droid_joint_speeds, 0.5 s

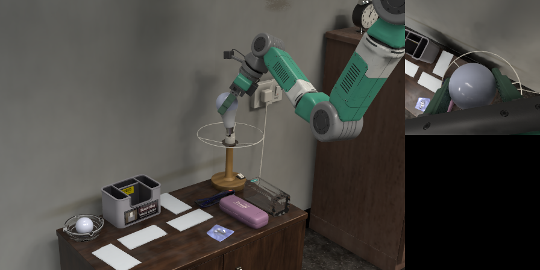R joints -13 18 22 99 19 -94 -45, 551 40 678, 39 37 -84, 65 -76 -3, 67. Torso joints 10. Base. Camera -751 1106 1269, 74 -56 -38, -60 -80 1

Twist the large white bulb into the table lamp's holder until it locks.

[-0.01, -0.17, 0.04, 0.14, 0.18, 0.19, -0.07, 0.48, -0.001, 0.000, 0.000, 0.000]
